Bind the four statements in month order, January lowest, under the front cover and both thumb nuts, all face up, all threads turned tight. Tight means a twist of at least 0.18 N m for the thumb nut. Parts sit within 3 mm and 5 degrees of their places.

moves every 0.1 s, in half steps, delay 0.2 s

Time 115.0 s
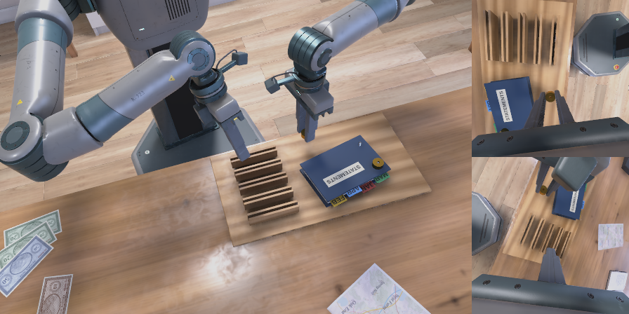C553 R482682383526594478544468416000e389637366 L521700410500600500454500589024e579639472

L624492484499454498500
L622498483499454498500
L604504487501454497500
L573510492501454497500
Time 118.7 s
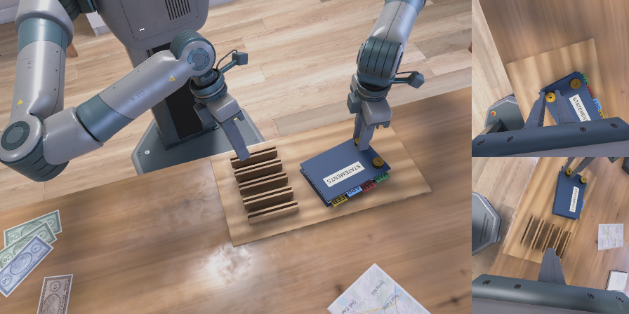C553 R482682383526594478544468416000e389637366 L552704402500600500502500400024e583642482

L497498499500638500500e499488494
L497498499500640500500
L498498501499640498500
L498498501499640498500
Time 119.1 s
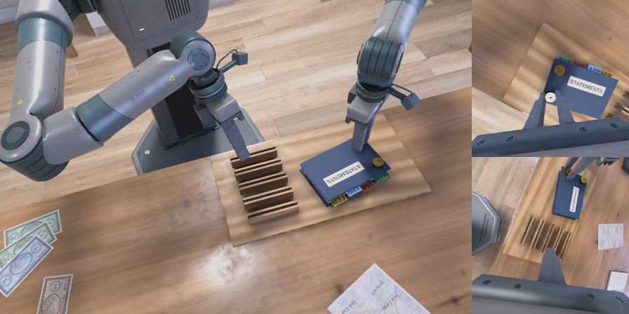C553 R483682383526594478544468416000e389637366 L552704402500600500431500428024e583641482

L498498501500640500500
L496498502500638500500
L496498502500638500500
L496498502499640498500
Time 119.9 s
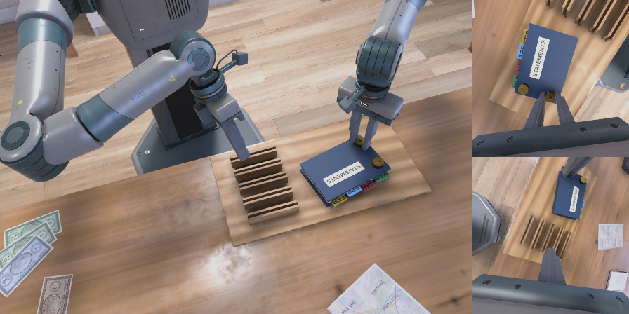C553 R482682383526594478544468416000e389637366 L552704402500600500438500579024e584638481

L499498503499640498500
L499498503499640498500
L499498503499640498500
L499498503499640498500
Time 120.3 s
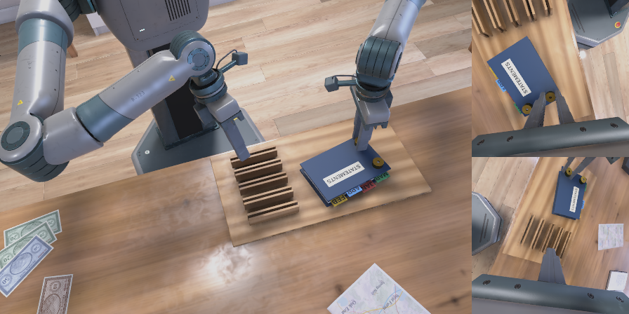C553 R482682383526594478544468416000e389637366 L552704402500600500504500600024e584638482

L501500502499640498500e499494498
L501500502502638499500
L500500500502638499500
L500500500500638500500
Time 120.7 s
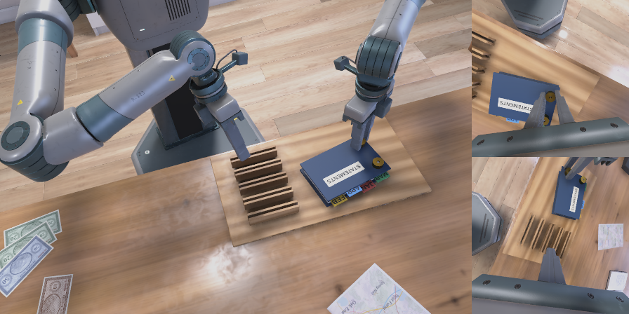C553 R482682383526594478544468416000e389637366 L552704403500600500575500566024e584637482

L500500500499632498500
L500500500499596498500
hold
hold
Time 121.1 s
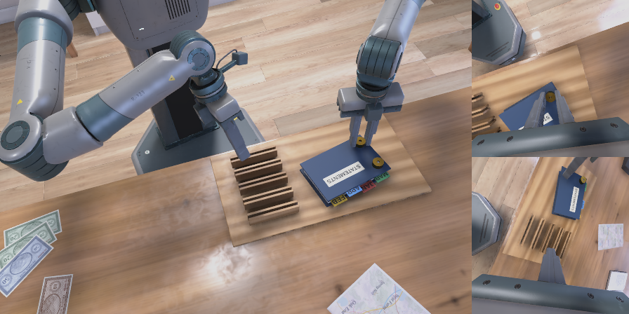C553 R483682383526594478544468416000e389637366 L552704403500600500600500495024e584636482

hold
hold
hold
R512502508503498497500 L498498501500454500510e499498498
R529506516508498494500 L498498501500408500508
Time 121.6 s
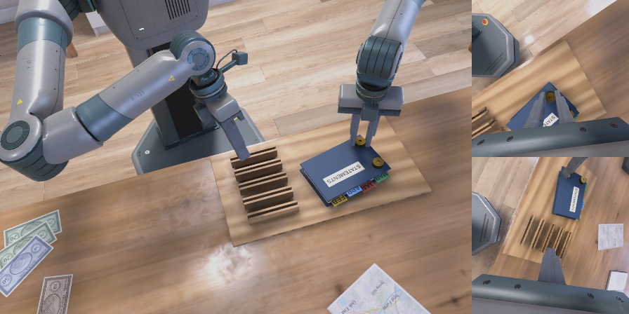C553 R482682383526594478544468416000e389637366 L552704403500600500598500481024e584636482

R560514530516498491500 L497498499500374500500
R584518541523498488500 L496498500499364498500
R602522551526498484500 L496498500499360498500
R609526554529498483500 L496498502500360500500e498506496
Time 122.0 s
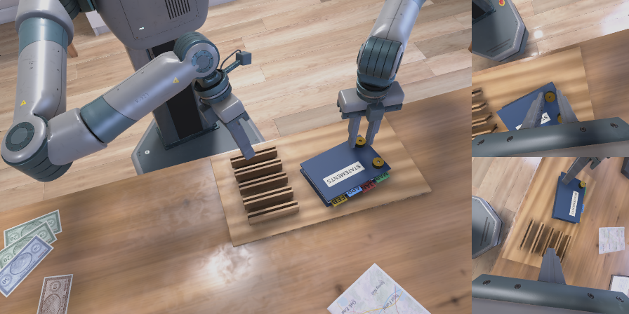C553 R487683385529594482543471415000e391639366 L552704403500600500598500520032e584636482

R609532552529498481500 L497496499498358501500
R600540547528498483500 L497496499500358500500
R580554537520498487500 L497496499500358500500
R559568524515498489500 L498498501500360500500e498504495
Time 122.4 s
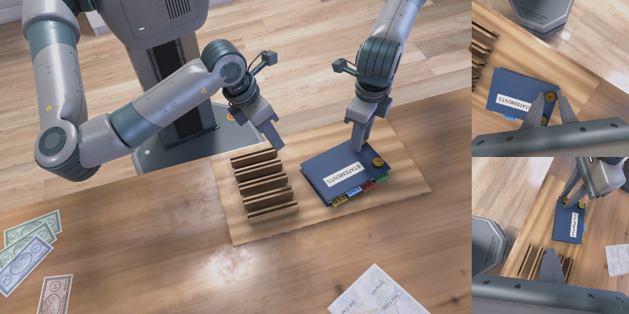C553 R505688393537593498542481411000e402647370 L552704403500600500553500585032e584637482

R533582510508500492500 L498498501500360500500
R515584500 L498496501500360500500
R505572496e493538510 L498496501500360500500
R503556492e494528507 L498496501500360500500
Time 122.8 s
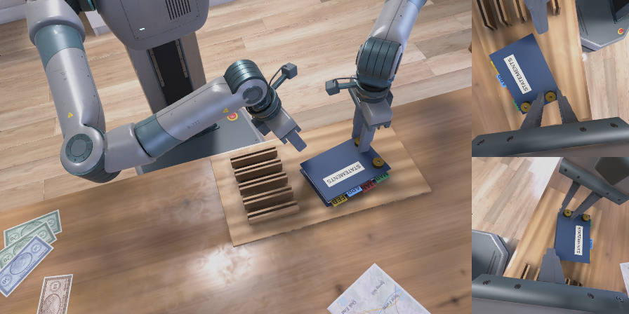C553 R517699398542590508542488410000e407657374 L552704402500600500475500597032e584638481

R502536495 L498496501497360499500
R501522497 L498496501497358499500
R499508498 L498498501500358500500e498504496
L498498501500358500500
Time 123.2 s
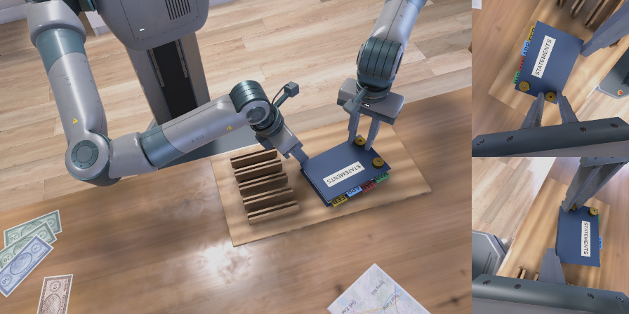C553 R518710397543590508542488410000e406663376 L552704402500600500412500548032e583639481

L498498501500360500500
L498496501500360500500
L496496502500360500500
R498498501 L496496502500360500500
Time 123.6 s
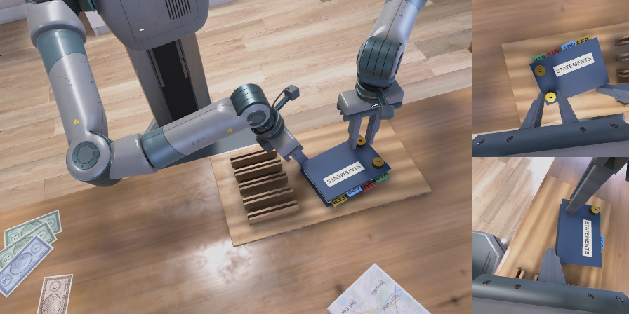C553 R518711397543590508542488410000e406663376 L552704402500600500405500469032e583640481

L496498502500360500500
L498498501500360500500e498504496
L498498501500358500500
L498496501500358500500
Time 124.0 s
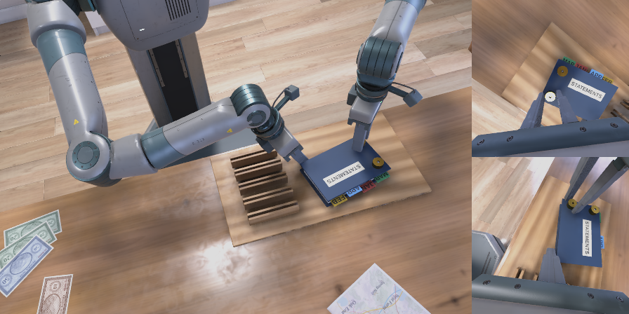C553 R518711396543590508542488410000e406663376 L552704402500600500466500406032e583642482

L496496502500358500500
L496498502500368500500
L498498501500404500500
hold
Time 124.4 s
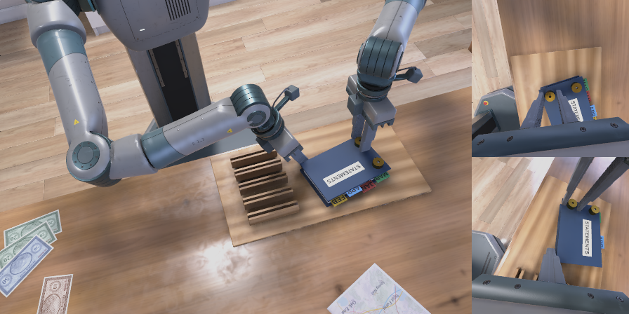C553 R518711397543590508542488410000e406663376 L552704402500600500537500407032e583642482

hold
hold
hold
hold
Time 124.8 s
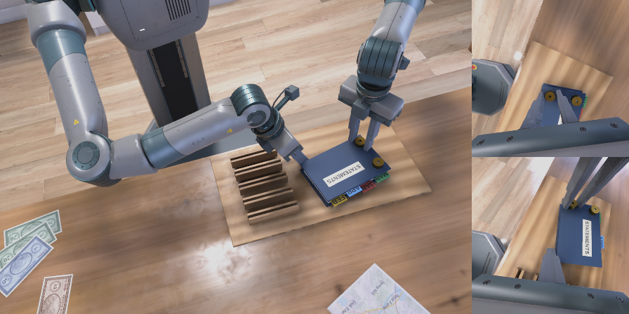C553 R518711397543590508542488410000e406663376 L552704402500600500571500430032e583643482

L496496502499546498487
L496496502499590498500
L498496501499626498500
L498498501500636500500e499486494
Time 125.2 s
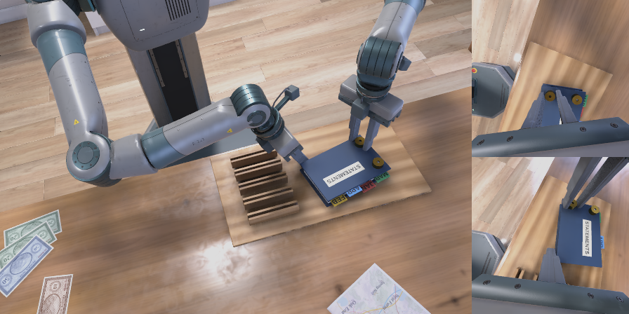C553 R518711397543590508542488410000e406663376 L552704402500600500562500422024e583643482

L498498501500640500500
L498498501500640500493
L498498501499640498504
L498498501499640498500
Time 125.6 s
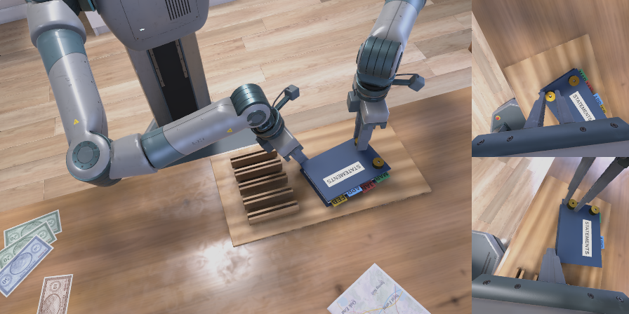C553 R518711397543590508542488410000e406663376 L552704402500600500490500401024e583641482

L498498501499640498500
L498498501500640500500
L498498501502642499500
L498498501500642500500
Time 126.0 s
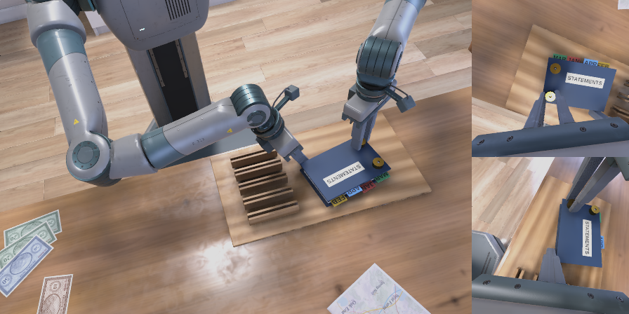C553 R518711397543590508542488410000e406663376 L552704402500600500421500439024e583641482

L498498501499642498500e499488494
L498498501499640498500
L498498501499640498500
L498498501500640500500
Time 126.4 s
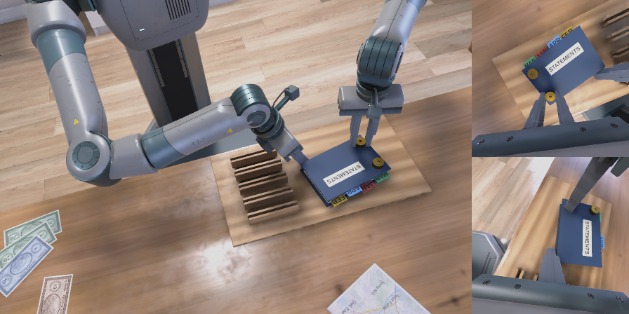C553 R518711397543590508542488410000e406663376 L552704402500600500401500516024e583640482

L498498501500642500500
L498498501500642500500
L498498501499640498500
L496498502499640498500e499494498
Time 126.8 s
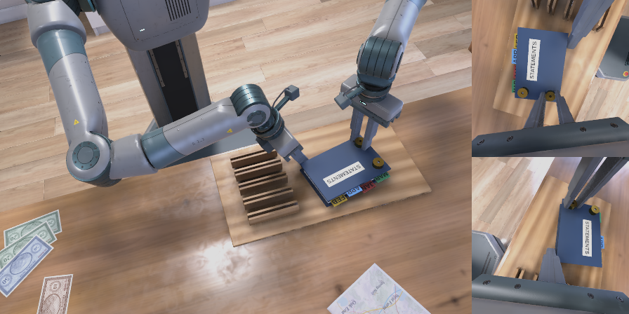C553 R518711397543590508542488410000e406664376 L552704402500600500444500583024e584638482

L496498502500640500500
L496498502500642500500
L496498502500642500500
L496498502500640500500
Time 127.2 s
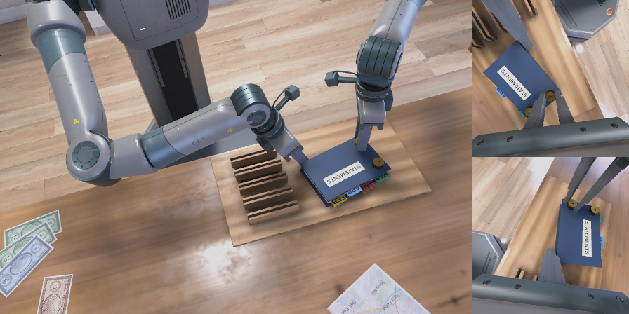C553 R518711396543590508542488410000e406663376 L552704402500600500521500598024e584637482

L496498502500640500500
L496498502500640500500e500490496
L496498502500642500500
L498498501500634500500
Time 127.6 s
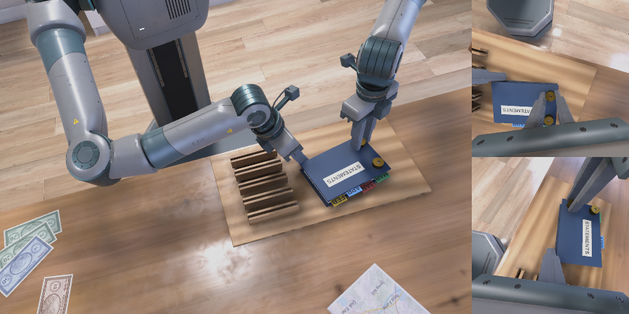C553 R518711396543590508542488410000e406663376 L552704402500600500585500552024e584637482

L498498501500596500500
hold
hold
hold
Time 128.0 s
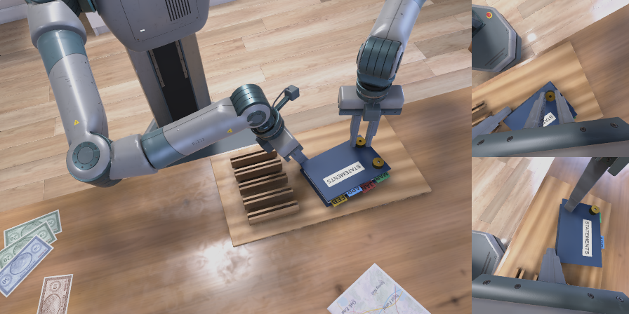C553 R518711397543590508542488410000e406664376 L552704402500600500599500486024e584635482

hold
hold
L498498501500456500510
L498498501500410500508
L496498502500376500500
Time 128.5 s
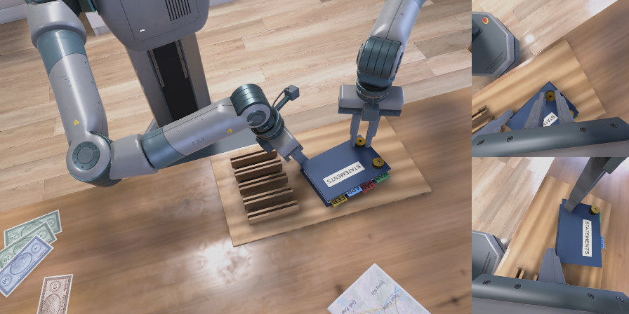C553 R518711397543590508542488410000e406664376 L552704402500600500598500482024e584635482

L496496502500364500500
L496498502500362500500
L498498501500360500500e498500495
L498498501500360500500
